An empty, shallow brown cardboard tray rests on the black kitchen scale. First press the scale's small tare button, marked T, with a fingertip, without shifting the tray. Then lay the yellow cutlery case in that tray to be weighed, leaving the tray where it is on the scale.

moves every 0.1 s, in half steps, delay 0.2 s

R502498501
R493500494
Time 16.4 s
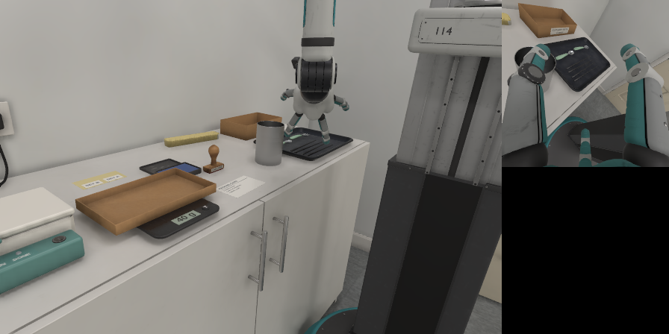C521 R544540473518546587587534464158t500410647i585472647m553573647r447573647l415472647e536410419

R480500484
R463500469496496501500
R448500457491490504500
R432502446486484506500
R425502442481478507500
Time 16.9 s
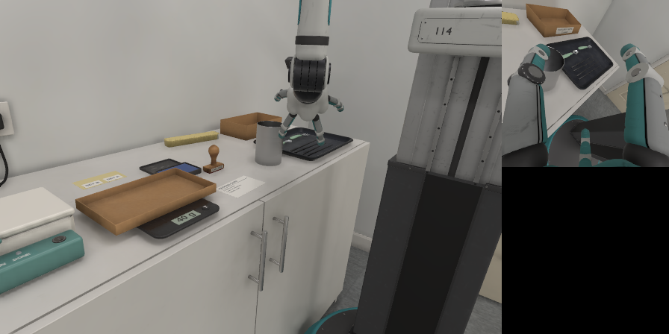C521 R537541468516548586587534465158t500410647i585472647m553573647r447573647l415472647e536409416

R421500441478476506500
R423500440477474508500
R421500439477474508500
R421500441477474508500
R421502441477474508500
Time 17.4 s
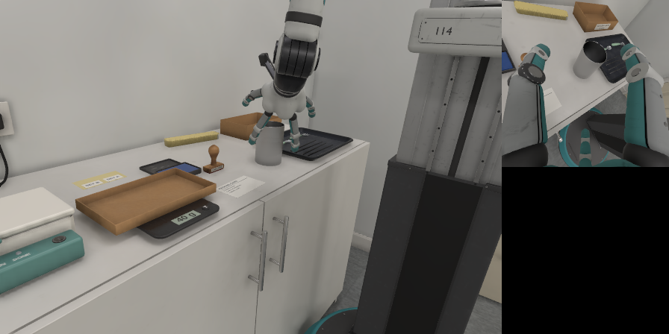C521 R516542452495563577591534478158t500410647i585472647m553573647r447573647l415472647e541403409

R421502441475474510500
R421504441475474508500
R421508441477474508500
R423512441477474508500
R425518442477474508500
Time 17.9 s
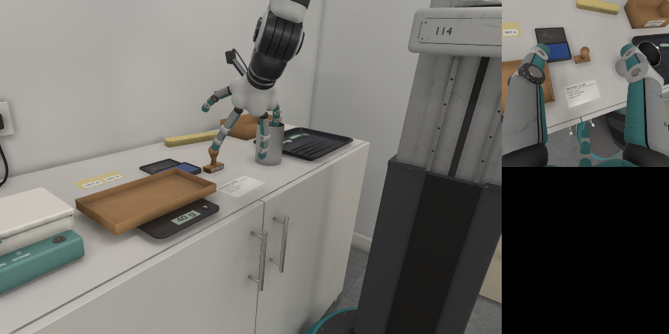C521 R494543435474577559592537492158t500410647i586472647m553573647r447573647l414472647e544400407

R427528447477478508500
R435536451479480507500
R447538460486484506500
R464534473493492504500
R480526484495496503500
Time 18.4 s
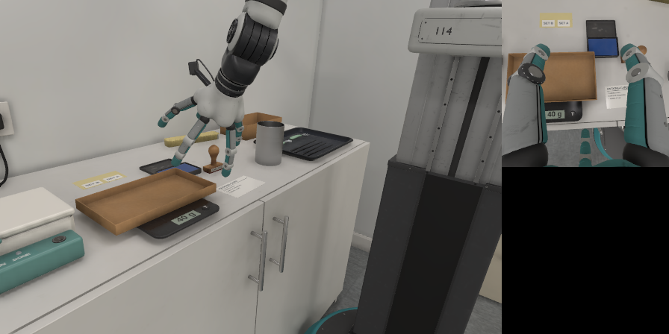C521 R473551419459584537590543503158t500410647i586472647m553573647r447573647l414472647e541405406

R488516491
hold
R500500500
hold
hold
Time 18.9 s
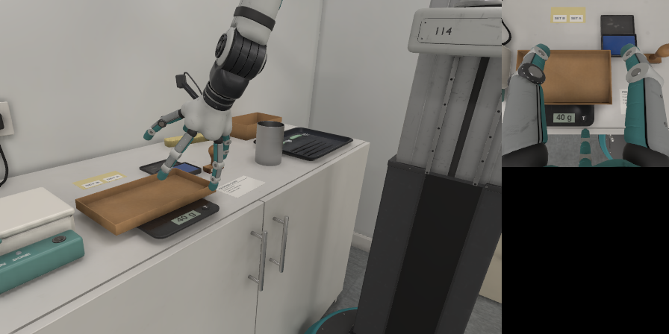C521 R469556416457584533590544505158t500410647i586472647m553573647r447573647l414472647e537411405

hold
hold
R503498503
R503496503
R504496501
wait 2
R501500502
R497510503
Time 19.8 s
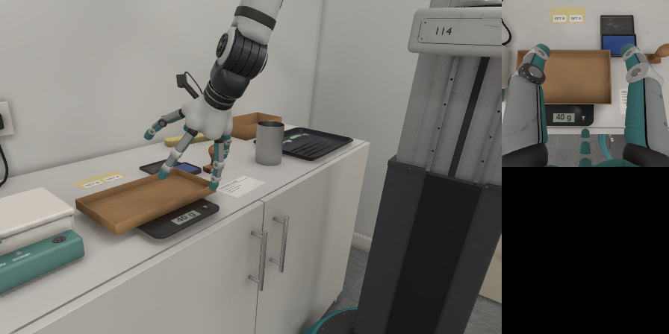C521 R469556416457584533590544505158t500410647i586472647m553573647r447573647l414472647e537411405

R490524506
R488536505
R488544505
R493536504
R497524503500500500500
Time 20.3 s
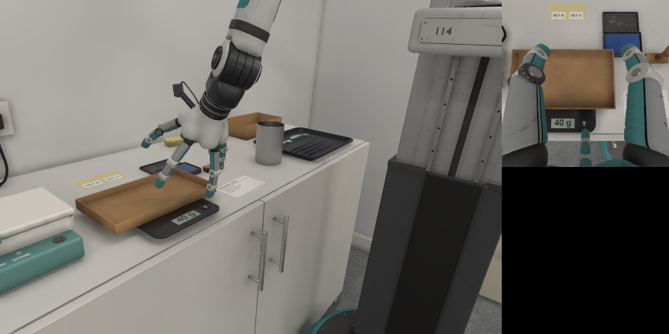C521 R467562417457584533590544505158t500410647i586472647m553573647r447573647l414472647e535415405

R500516500
R504514501
R502508501
hold
hold
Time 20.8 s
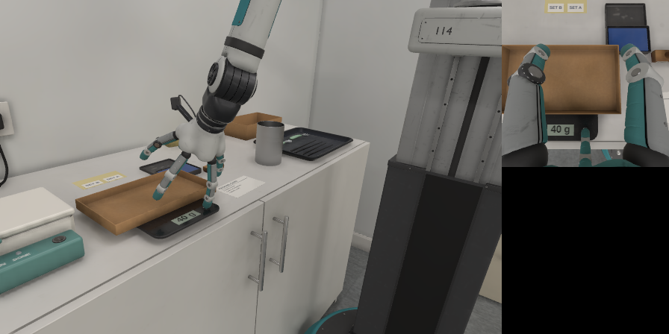C521 R466568417458584533590543505158t500410647i586472647m553573647r448572647l414472647e532422405

Rr498502499
R501502502t500502500i498501500m499499500r500500499l502501500
R501486504t500505500i495502500m497496500r502497499l505502500
R500466508t500508500i492503500m495493500r504494500l508503500
R499438518501502504500t500510500i491503500m494492500r506492500l509503500
